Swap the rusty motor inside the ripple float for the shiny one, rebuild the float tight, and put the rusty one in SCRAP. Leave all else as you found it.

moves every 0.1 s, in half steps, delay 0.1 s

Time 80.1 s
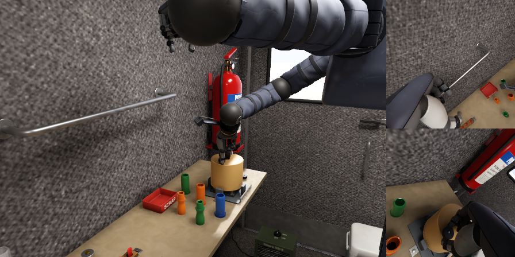C516 R527597488500600500490500600011t515529624i515565625m506544572r490541564l479539557e585538517 L495497429500600500581500442029t515483625i515423626m506456574r490460566l479461560e506486344

R501498502500388500500m500500497r500500497l501501498
R500498500500388500500m500500497l501501498e537444582
R500500500500390500500m500500497r500500497l501501498
R502500499498390501500m500500497l500500498e536434570
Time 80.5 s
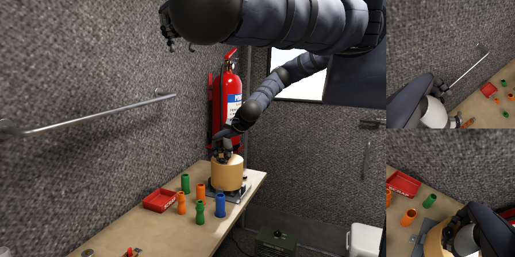C516 R527597488500600501420500560011t515529624i515565625m507544569r490540561l479540555e591527534 L495497429500600500581500442029t515483625i515423626m506456574r490460566l479461560e507486344

R503498501497388499500m500500497r500501497l500500498
R502500499497388499500e514418544
R500500500498394501500m500500497r500501498l500501498
R500500500498410501500
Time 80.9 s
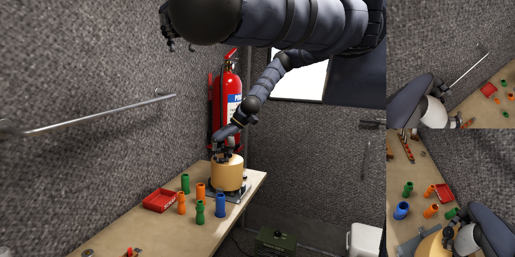C516 R527597488500600501402500482010t515530624i515565625m507544566r490541558l479540553e597512546 L495497430500600500581500442029t515483625i515423626m506456574r490460566l479461560e506486344

R502500499497426499500
R502500499497436499500t501511497i502488496m500501499r500501499
R498498501500458500500t501504499i501495499m500501500
R498498501500486500500t501499500i500501500m500500501r500500501
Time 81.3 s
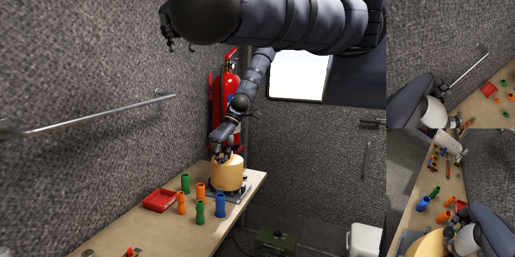C516 R527597488500600500425500434011t514529624i515566625m507544563r490542557l478541551e585491541 L495497429500600500581500442029t515483625i515423626m506456574r490460566l479461560e507486344

R501500497500520500500t500498500i500502500r500499501e541546536
R502500499500548500500t500498500i500504500e578600561
R501498504500560500500t501499500
R498498505500570500500t500498500l500500501
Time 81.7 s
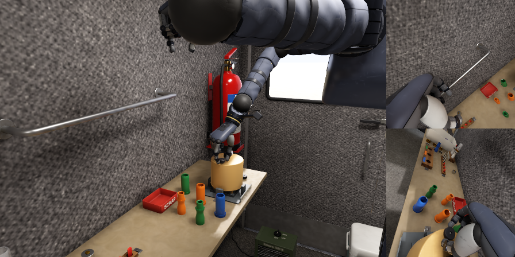C516 R528597488500600500413500450015t515526624i515568625m507544564r491541557l478541551e590497545 L495497429500600500581500442029t515483625i515423626m506456574r490460566l479461560e507486344

R496500501500590500500t500498500m500499505r500499503l500500503e546606498
R497500499501606502500r500498503l500499503
R497498499501612502500m500500506r500499505l500499503e492584454
R498498501503612501500m500500502r500500504l500500503
